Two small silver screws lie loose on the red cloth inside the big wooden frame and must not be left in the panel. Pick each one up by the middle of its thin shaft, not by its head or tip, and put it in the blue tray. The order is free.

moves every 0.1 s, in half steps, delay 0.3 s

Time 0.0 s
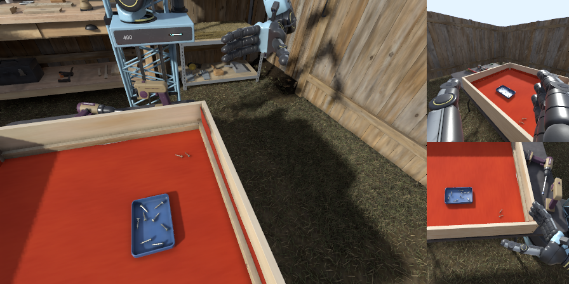C544 R534559407451507413413504550152t500408676i530590678m500590678r470590678e513459501

hold
Ri500503499r500503499
Ri500513494r500513494
Ri500520490r500520490
Ri500528483r500528483
Ri500521485r500521485
Ri500511491r500511491
Ri500505496r500505496
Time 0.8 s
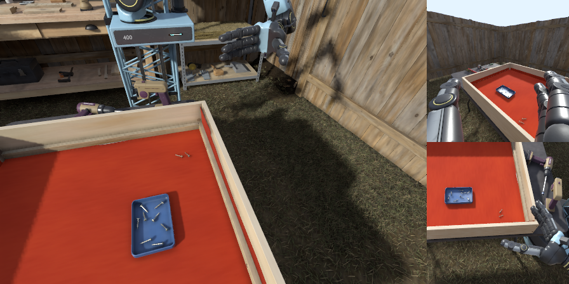C544 R534559407451507413413504550152t500408676i530611668m500590678r470611668e513459501

hold
Ri500507494r500507494
R502504496503498501500t500504500m500497500
R507512489507494503500t500507500m500493500
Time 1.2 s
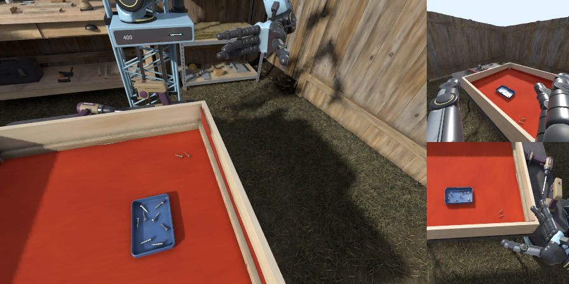C544 R534559407451507413413504550152t500407676i530620661m500590678r470620661e513459501

R510520478512490504500t500510500m500490500
R508528470517486506500t500510499m500490499
R493536462521480508500t500510499m500490499
R472542454527476510500t500508500m500490500
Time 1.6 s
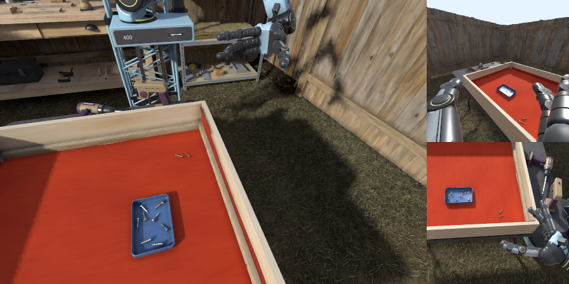C544 R535562404454510412411499546145t500414676i530625657m500583679r470625657e513459500

R448542456532472511500t500507500m500490500
R427540464535470512500t500506500m500489500
R416536476536470513500t500507500m500489500
R412534481538470512500t500507500m500489500
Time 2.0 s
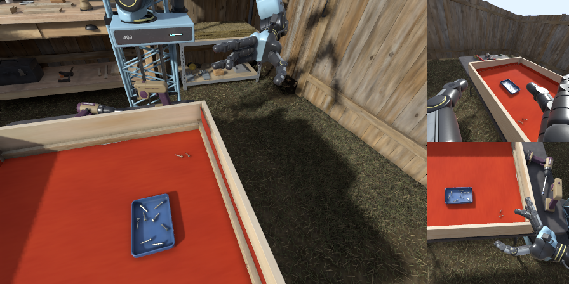C544 R531571395468524408406485529122t500425676i530625657m500570678r470625657e507454493

R410536486538470512500t500508500m500489500
R409538489538470512500t500508500m500488500
R416542492538470512500t500509499m500488497
R416546492536472513500t500509500m500488492
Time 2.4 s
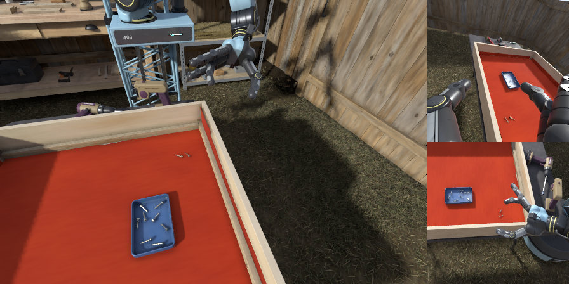C544 R512579390485545412404471501101t500432676i530625657m500556678r470625657e492442487

R421548493535472512500t500509500m500489488
R429550494535472512500t500509500m500490485
R434552495532474511500t500509500m500491490
R442554497529476510500t500510496m500490495
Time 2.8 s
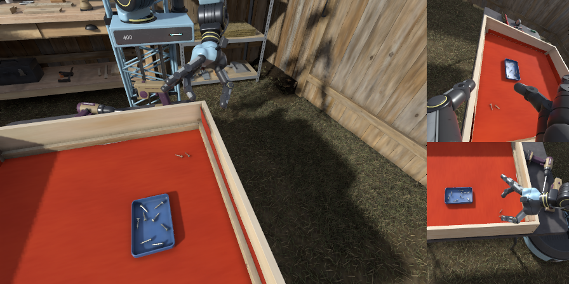C544 R495590389498566425411465472075t500442676i530625657m500540670r470625657e478436478

R450552495529478510500t500511491m500490499
R455554495529478510500t500511486m500489500
R457560495529476510500t500510485m500494499
R460566496531474509500t500510490m500494500
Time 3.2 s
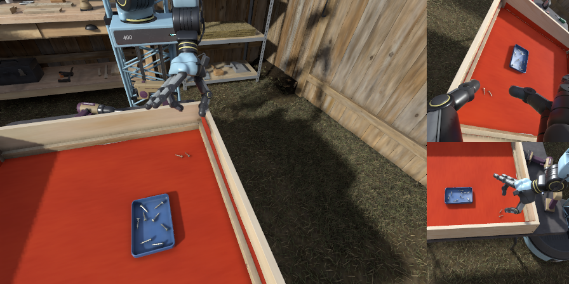C544 R482602389504581442421466448051t500454673i530625657m500528661r470625657e469437466

R463574492532474511500t500508495m500496500
R465578493533474513500t500507499
R474576495532474511500t500506501
R478570495528476509500t500505501
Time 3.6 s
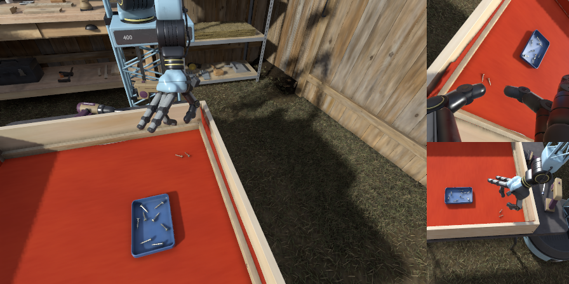C544 R473617388505593462436474428030t500467658i530625657m500520660r470625657e461443449

R484562496526480508500t500506500e504554444
R491554496521482508500t500506500e519550458
R495546496517486506500t500505500e521544469
R493536497514488503500t500500499m500499499
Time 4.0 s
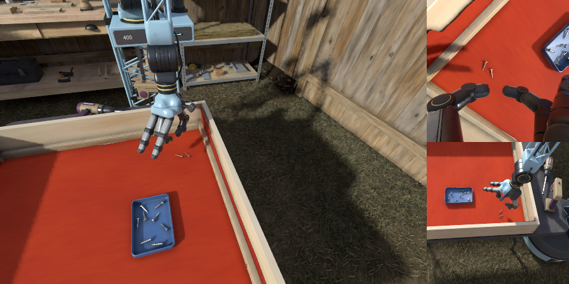C544 R468633388502599484452487413022t500473658i530625657m500519660r470625657e459455434

R496528498511490503500t500502498i500499501m500495497r500499501
R499518498507494503500t500502500i500500499m500499500r500500499
Rt500502500i500499500m500498500r500499500
Rt500500501i500501499m500502501r500501499
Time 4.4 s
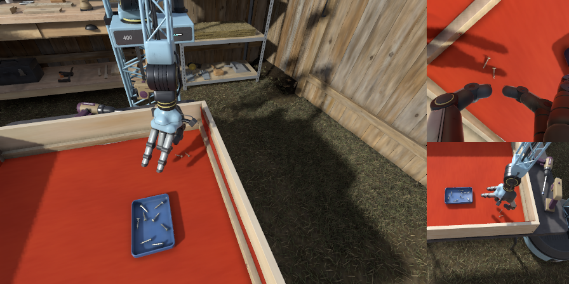C544 R467642387500600496461496408017t500477658i530625657m500517659r470625657e462463428

R498498501t500501500i500503497r500503497
Ri500503497r500503497
R500502500i500505496r500505496
R503506501t500501500
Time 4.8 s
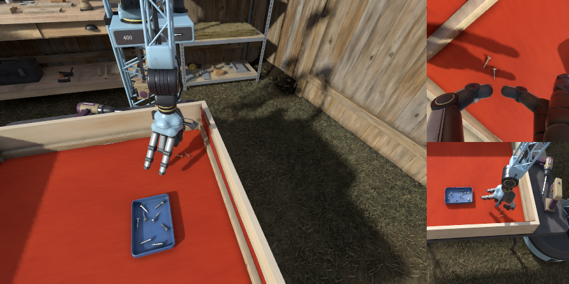C544 R467643387499600497462496408016t500478658i530621660m500517660r470621660e463465427

R505510501i500505496r500505496
R505510501
R505510501
R505510501
R504510500
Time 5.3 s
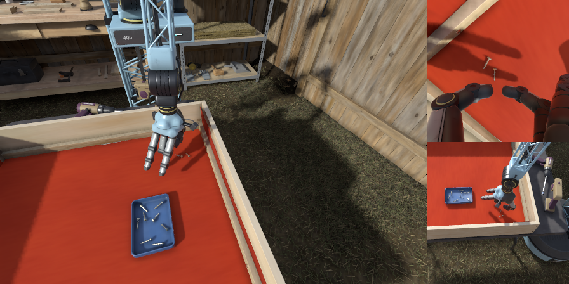C544 R468644387499600497462496408015t500479658i530624658m500518660r470624658e464466426

R504510500
R505510501
R505508501
R505508501
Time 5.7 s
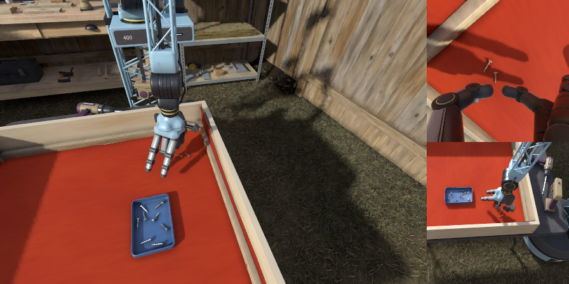C544 R469646387499600497462496408015t500480658i530625657m500518660r470625657e465468425

R503510501
R503510501
R503510501
R503512501
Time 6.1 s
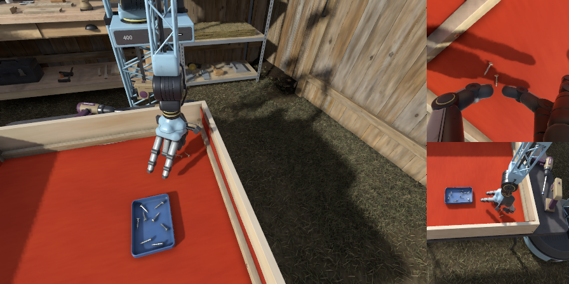C544 R470648388499600497462496408015t500480658i530625657m500518660r470625657e466470425

R501512502
R500510500
R500510500
R500508500
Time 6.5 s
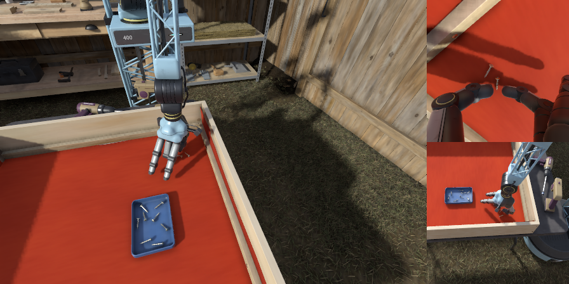C544 R470651388499600497462496408015t500480658i530625657m500518660r470625657e467472423

R500508500
R498506501
R498506501
R500506500
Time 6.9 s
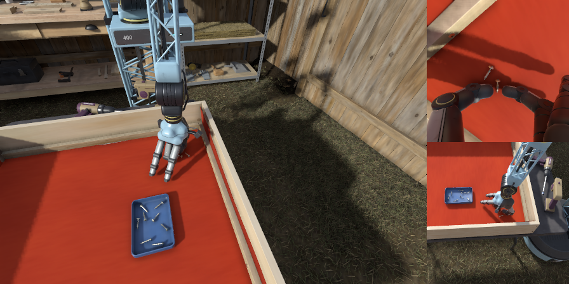C544 R471653388499600497462496408015t500480658i530625657m500518660r470625657e467473422

R500498500
hold
hold
hold
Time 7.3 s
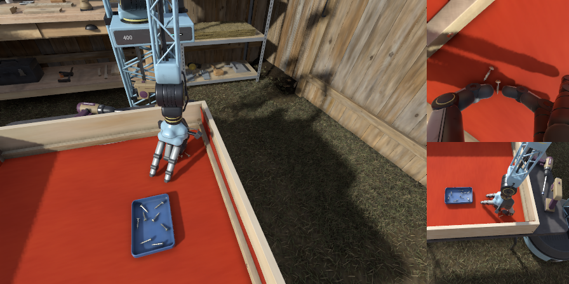C544 R471654388499600497462497408015t500480657i530625657m500518660r470625657e467474422

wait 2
Rt500503500m500497500
Rt500505500m500496500
Rm500496500
Rt500504500m500495500
Rt500504500m500495500
